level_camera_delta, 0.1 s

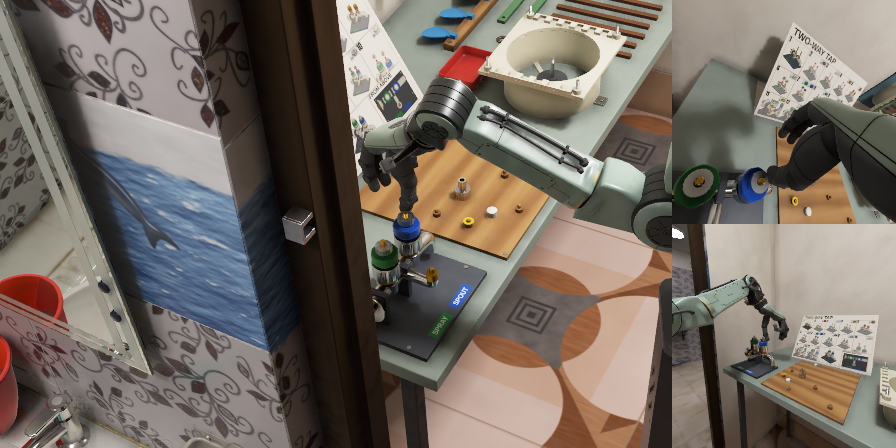R -33 1200 1336, 0 100 0, -55 0 83, 54, tips 22 23 148, 31 96 150, 9 96 150, -13 49 79. Camera 1347, -7 68 73, 99 10 0

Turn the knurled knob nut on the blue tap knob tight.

R509500477500500500504t496496500i500500500r500500500
